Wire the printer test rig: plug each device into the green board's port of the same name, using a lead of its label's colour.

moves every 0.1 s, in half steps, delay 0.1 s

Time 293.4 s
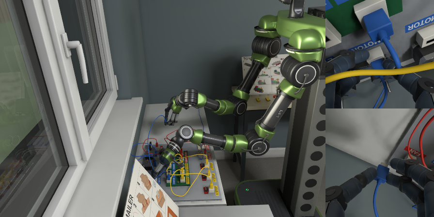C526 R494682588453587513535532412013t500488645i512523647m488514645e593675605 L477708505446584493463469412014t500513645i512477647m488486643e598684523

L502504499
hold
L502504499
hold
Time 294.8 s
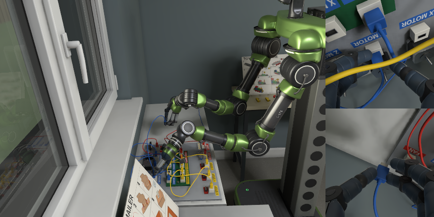C526 R493682585454588511535530411013t500488645i512523647m488514645e592674604 L483697505447585493463469412023t500521645i512481646m488480647e600685523

R487494379482502495500 L585378458514496506500
R491498350486504496500 L601398426526492509500
R506504338495502504500 L614416405529488514500
R519510334503502510500 L623424401528484517500
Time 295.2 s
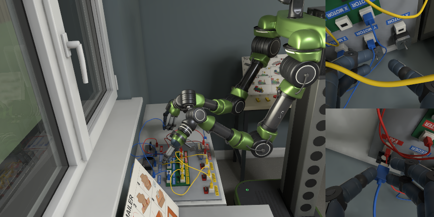C526 R491682567456590505534522408013t500488645i512523647m488514645e587665593 L495680498444583499466476409023t500520645i512481646m488480647e605687519

R530540355509498516500 L624424411519480515500
R532570384511498516500 L616424426512480511500
R524592428508496512500 L595434442506484507500
R514594462 L571452458505490503500
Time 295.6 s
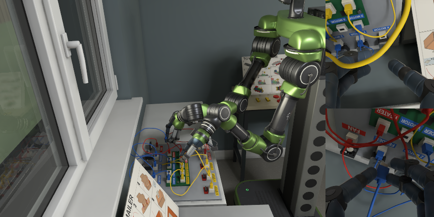C526 R495689543450586510532529410013t500488645i512523647m488514645e590659582 L514668483438578502477484404023t500520645i512481646m488480647e611689515

R507582488 L542470473
R505564496 L521484487
R504538501
R504518501 L504498501
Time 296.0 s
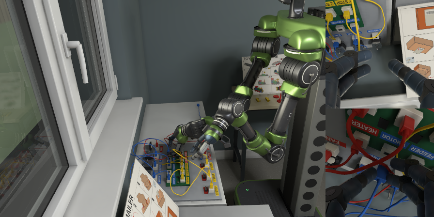C526 R496702540448585510532530410013t500488645i512523647m488514645e591660581 L521663478437578501480485403023t500520645i512481646m488480647e611689514

hold
hold
hold
hold
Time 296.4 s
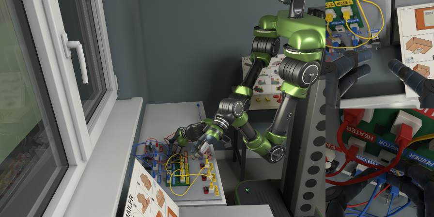C526 R496703540448585509532530410013t500488645i512523647m488514645e591660582 L521663478437578501481485403023t500520645i512481646m488480647e612689514

hold
hold
hold
R501500502502504501500
R501504502503506503500
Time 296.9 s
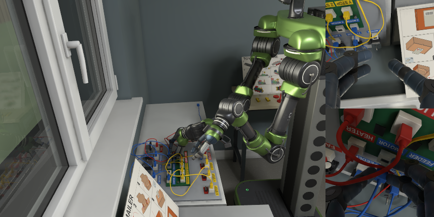C526 R496703540448585510532530410013t500488645i512523647m488514645e591660581 L521663478437578501480485403023t500520645i512481646m488480647e612689514

R501506502
R501508502
R501508502
R502510501
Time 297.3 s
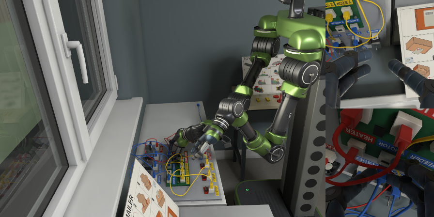C526 R496705540447584512530532410013t500488645i512523647m488514645e591658580 L521663478437578501481486403023t500520645i512481646m488480647e612689514

R503512503
R503518503
R503520503
R502524506
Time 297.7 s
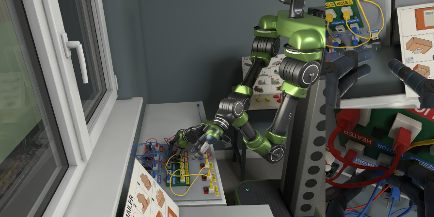C526 R496706540446584512530532410013t500488645i512523647m488514645e591658580 L521663478437578501481485403023t500520645i512481646m488480647e612689514

R502528506
R502530506501500498500
hold
hold
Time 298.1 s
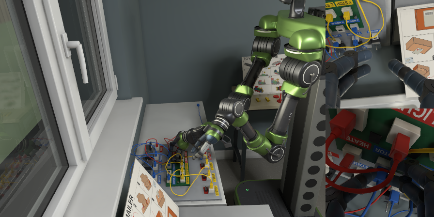C526 R496708540446583512529532410013t500487645i512522646m488513644e590658580 L521663478437578501481485403023t500520645i512481646m488480647e612689514

R502512506
R502506506
R502504506
hold
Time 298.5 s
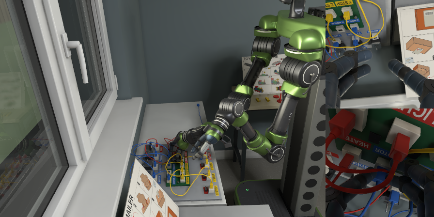C526 R496708540447584512530532410013t500487645i512522646m488514644e590658580 L521663478437578501480486403023t500520645i512481646m488480647e611689514

hold
hold
R501502504t500487500m500511503 Lt500504500i500496500m500497500
R502498501t500485499m500513503
R507486502t500483499m500515503 Lm500497500
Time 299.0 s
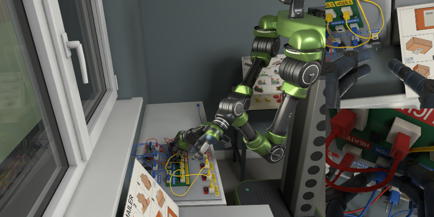C526 R496708540447584512530532410023t500480645i512522646m488518646e590658580 L521663478437578501481485403027t500523645i512479646m488479647e611689514

R513468500t500492500m500508501
R525446499t500500501m500501500 L503496511499506496500
R535424500t500504501m500497500 L506496521495512491500
R550394506 L510494539487524483500
